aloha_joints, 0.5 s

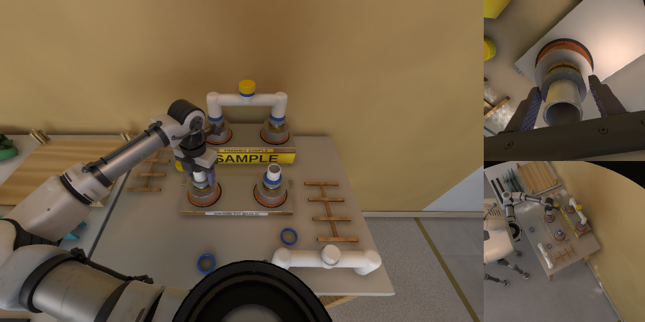R joints -86 89 85 122 -91 -95 164, 612 177 911, 0 1 -100, -33 -94 -1, 66. Torso joints 629. Base. Camera 248 9 1418, 66 8 -75, 11 -99 0
[-1.501, 1.547, 1.488, 2.127, -1.588, -1.654, 2.857, 0.60, 0.629, 0.000, 0.000, 0.000]

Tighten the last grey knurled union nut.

[-1.498, 1.547, 1.495, 2.124, -1.586, -1.653, 2.416, 0.60, 0.632, 0.000, 0.000, 0.000]
